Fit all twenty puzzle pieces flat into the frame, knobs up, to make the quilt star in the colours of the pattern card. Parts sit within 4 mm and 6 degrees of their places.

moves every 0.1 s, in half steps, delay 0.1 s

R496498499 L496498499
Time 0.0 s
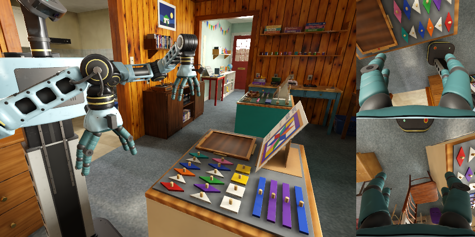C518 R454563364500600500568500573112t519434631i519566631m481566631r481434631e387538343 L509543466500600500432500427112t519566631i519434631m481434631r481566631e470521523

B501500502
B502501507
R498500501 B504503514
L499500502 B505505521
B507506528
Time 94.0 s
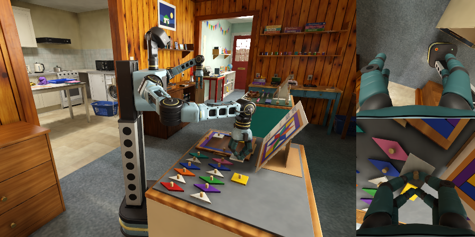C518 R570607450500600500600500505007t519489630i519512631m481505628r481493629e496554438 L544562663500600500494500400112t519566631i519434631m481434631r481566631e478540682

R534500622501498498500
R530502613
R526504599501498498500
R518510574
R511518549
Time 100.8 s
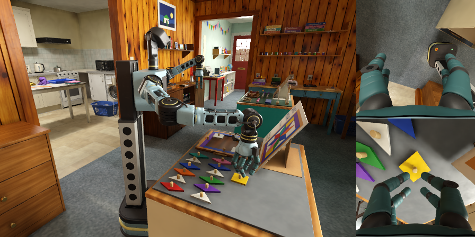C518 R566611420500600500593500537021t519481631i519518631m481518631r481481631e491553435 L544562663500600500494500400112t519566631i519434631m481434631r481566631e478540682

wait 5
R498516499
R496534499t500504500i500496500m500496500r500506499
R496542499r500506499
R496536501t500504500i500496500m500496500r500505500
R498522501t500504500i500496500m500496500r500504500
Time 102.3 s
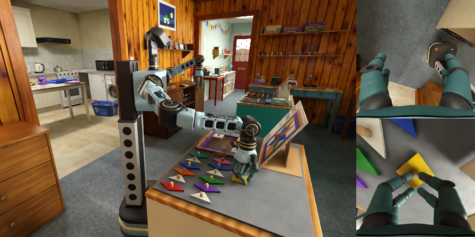C518 R566618420500600500593500537008t519488630i519512630m481507629r481493629e491555436 L544562663500600500494500400112t519566631i519434631m481434631r481566631e478540682

Ri500489496
R498496501t500507497
R497476503
R495454509e496480493
R489442538
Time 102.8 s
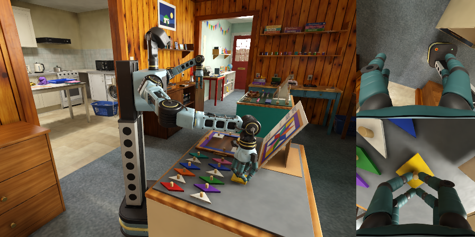C518 R566615421500600500593500537007t519488630i519512630m481507628r481494628e491554435 L544562663500600500494500400112t519566631i519434631m481434631r481566631e478540682

R482444570
R476458599502498501500
R471476614
R470490620
R471496623501498502500
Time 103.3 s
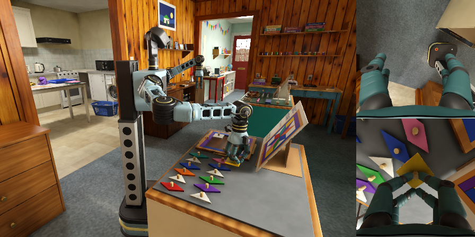C518 R562607442501600499593500538007t519488630i519512630m481507628r481494628e485551432 L544562663500600500494500400112t519566631i519434631m481434631r481566631e478540682

R470498625
R470498625502496501500
R468500624e520508510
R468500624
R469500622502498501500
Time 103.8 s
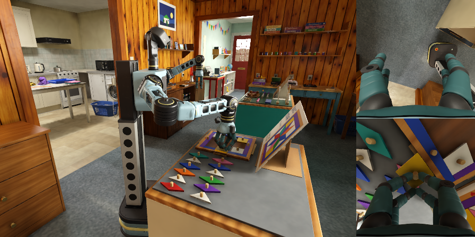C518 R556607471500600499592500539007t519488630i519512630m481507628r481494628e488553434 L544562663500600500494500400112t519566631i519434631m481434631r481566631e478540682

R471500621
R472502611502498501500
R476506597502498501500
R480512571
R487518546
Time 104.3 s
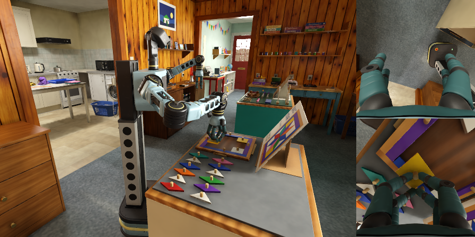C518 R551608495500600499591500540007t519488630i519512630m481507628r481494628e497558440 L544562663500600500494500400112t519566631i519434631m481434631r481566631e478540682

R493514523
hold
R498502501
hold
hold
hold
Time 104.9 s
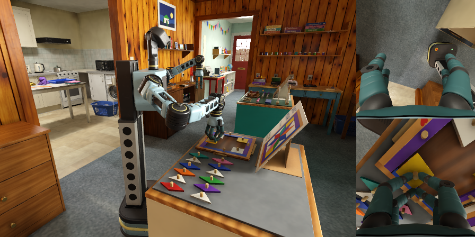C518 R550610497500600500591500541007t519488630i519512630m481507628r481494628e499560441 L544562663500600500494500400112t519566631i519434631m481434631r481566631e478540682

hold
hold
R499500498
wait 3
Rt500506498i500488495
hold
hold
R496514499501500496500
R496528499502500494500
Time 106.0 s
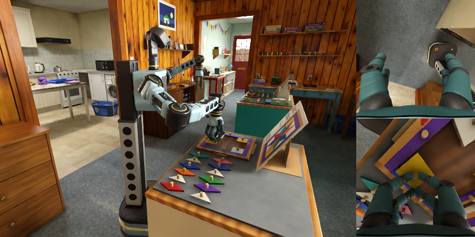C518 R550611497501600500591499541007t519488630i519511630m481507628r481494628e498560441 L544562663500600500494500400112t519566631i519434631m481434631r481566631e478540682

R496534499
R496526499
R494518498
R492510498
R493506496
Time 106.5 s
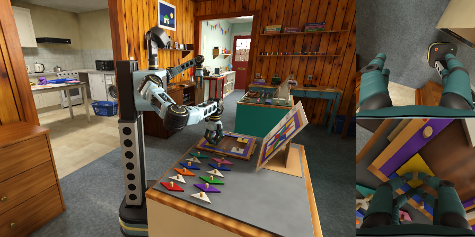C518 R549616497502600501591498541007t519488630i519511630m481507628r481494628e496562440 L544562663500600500494500400112t519566631i519434631m481434631r481566631e478540682

R493502496
R495502496
R496502499t500505498i500491496m500495498r500505498
Rt500502499i500497499m500498499r500502499
Rt500499500i500501500m500501500r500499500
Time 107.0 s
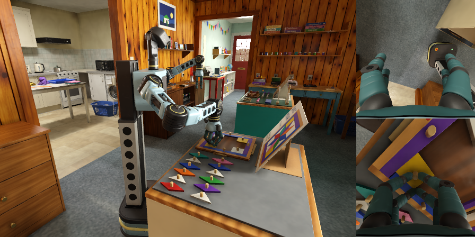C518 R549617497503600501591497540008t519488630i519512630m481507628r481494629e496562440 L544562663500600500494500400112t519566631i519434631m481434631r481566631e478540682

Rt500496500i500503500m500503500r500497500
Rt500495500i500504500m500505500r500495500
Rm500504500r500496500
Rt500498500m500504500r500495500
Ri500502500m500505501r500494501
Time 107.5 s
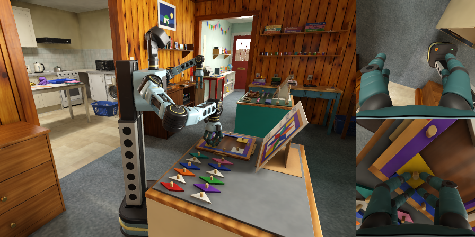C518 R549617497502600501591498541017t519483630i519516631m481512629r481489629e496562440 L544562663500600500494500400112t519566631i519434631m481434631r481566631e478540682

Rt500499501i500502500m500505502r500494502
Rm500505502r500495502
hold
Rr500498501
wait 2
R495476494500498500500r500499500
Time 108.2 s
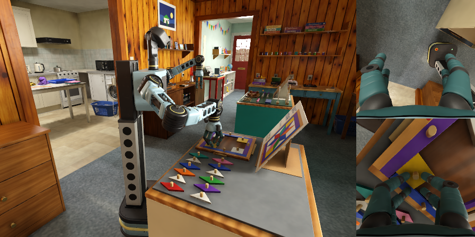C518 R549617497503600501591497541020t519482631i519518631m481517631r481482631e496562440 L544562663500600500494500400112t519566631i519434631m481434631r481566631e478540682

R488456482500496500500
R472452454500488500500
R455464427500480500500
R440480406499474502500m500501500
R436490398499470504500
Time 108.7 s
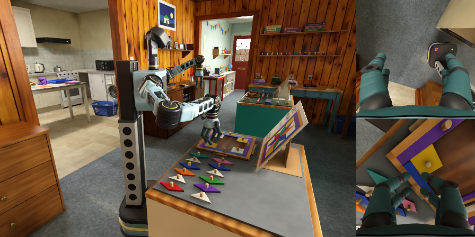C518 R541609486503600501586497550020t519482631i519518631m481518631r481482631e484553433 L544562663500600500494500400112t519566631i519434631m481434631r481566631e478540682

R434498396499470504500
R436500398499470504500
R439502408499474504500
R446504420499478502500
R460508436499482502500
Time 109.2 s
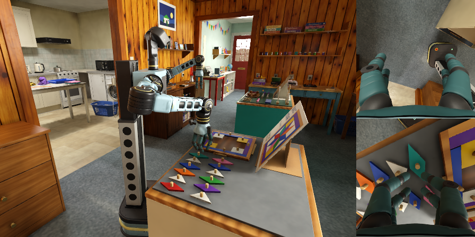C518 R527609464501600501573499568020t519482631i519518631m481518631r481482631e462537427 L544562663500600500494500400112t519566631i519434631m481434631r481566631e478540682

R470510454498486501500
R481508472
hold
hold
hold
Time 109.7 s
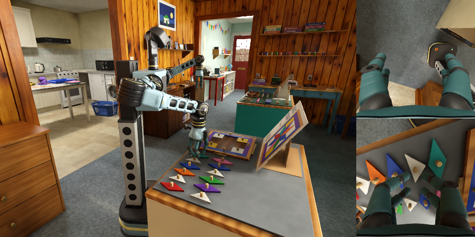C518 R523611458500600500569500573020t519482631i519518631m481518631r481482631e456533428 L544562663500600500494500400112t519566631i519434631m481434631r481566631e478539682

hold
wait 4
R498518499
R498534499t500505500i500496500m500496500r500505500
R498542499
R498536499t500505500r500505500
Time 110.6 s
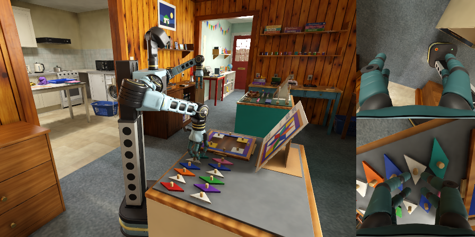C518 R523616458500600500569500573014t519485631i519516631m481516631r481484631e458534428 L544562663500600500494500400112t519566631i519434631m481434631r481566631e478539682

R498522501t500504500i500496500m500496500r500505500
Ri500496500m500496500
Rt500503499i500497499m500497499r500504499
R498500499t500506497i500493497m500493497r500507497
Rt500509496i500488495m500490496r500511495
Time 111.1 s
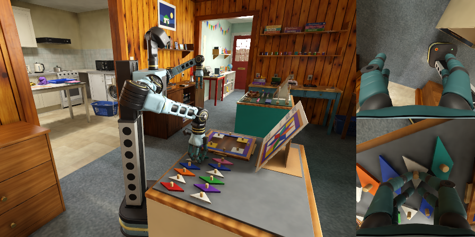C518 R523618458500600500569500573008t519489631i519513631m481511630r481491630e459535428 L544562663500600500494500400112t519566631i519434631m481434631r481566631e478539682

Rm500491496
R500500500i500487495m500493497r500507497
R500496500
R500480500
R505460504
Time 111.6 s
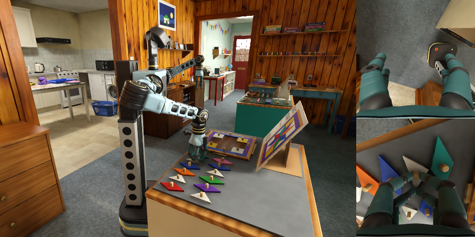C518 R523618458500600500569500573007t519489630i519513630m481507628r481495628e459535428 L544562663500600500494500400112t519566631i519434631m481434631r481566631e478539682

R524446517
R548444535
R572458552
R586474562502502501500
R593488566e614572524
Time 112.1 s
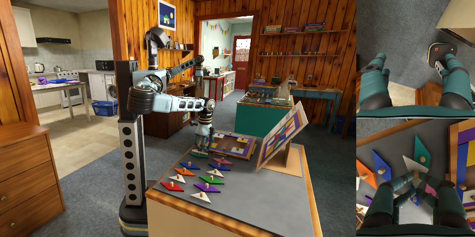C518 R535607466500600500569500572007t519489630i519513630m481507628r481495628e470544428 L544562663500600500494500400112t519566631i519434631m481434631r481566631e478539682

R595494567500502500500e615564535
R593498566499502498500e610552544
R589500565e600544550
R582502561e589534553
R570506552e577524551
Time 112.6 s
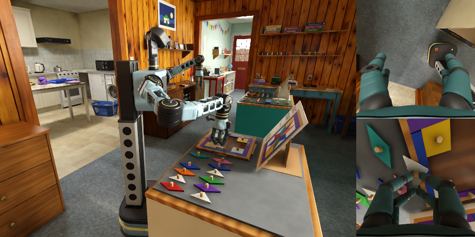C518 R557607481499600500570500571007t519489630i519513630m481507628r481495628e494556437 L544562663500600500494500400112t519566631i519434631m481434631r481566631e478540682

R550514537
R533518524
R516514511501502498500
hold
hold
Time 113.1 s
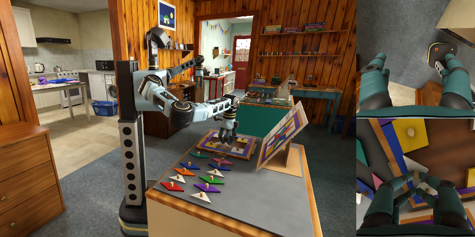C518 R565610486499600500571500571007t519489630i519513630m481507628r481495628e502558443 L544562663500600500494500400112t519566631i519434631m481434631r481566631e478540682

hold
R498500499
hold
R498500499
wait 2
R498516499501496498500
R498530499501494496500
R498536499
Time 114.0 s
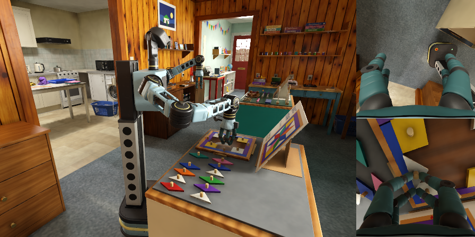C518 R565612486500600500570500572007t519489630i519513630m481507628r481495628e501559443 L544562663500600500494500400112t519566631i519434631m481434631r481566631e478540682

R498528499
R497518497
R495510496
R495506494
hold
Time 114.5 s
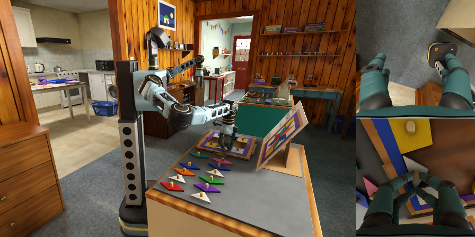C518 R565617486501600501569499572007t519489630i519513630m481507628r481495628e500561443 L544562663500600500494500400112t519566631i519434631m481434631r481566631e478540682

R499502498
Rt500505498i500490496m500496498r500504498
Rt500502500i500497499m500499500r500501500
Rt500499500i500501500m500501500r500499500
Rt500497500i500503500m500503500r500497500
Rt500495500i500505500m500505500r500495500
Rt500494500i500506500m500507501r500491501
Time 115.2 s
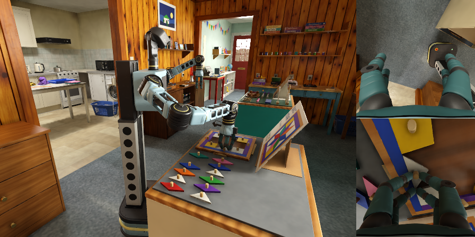C518 R565617486501600501569499572012t519487631i519515631m481509629r481493629e500561443 L544562663500600500494500400112t519566631i519434631m481434631r481566631e478540682

Ri500503500m500507502r500491502
Rm500506502r500493502
Rr500495501
hold
hold
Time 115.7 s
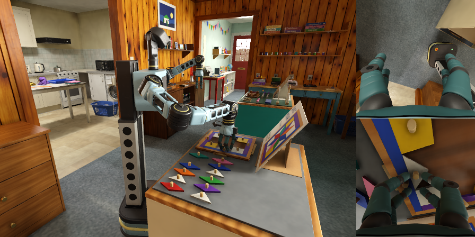C518 R565617486501600501569499572021t519482631i519519631m481517631r481483631e500561443 L544562663500600500494500400112t519566631i519434631m481434631r481566631e478540682

R496476493m500501500
R491456481
R481452449
R470464416
R461480395
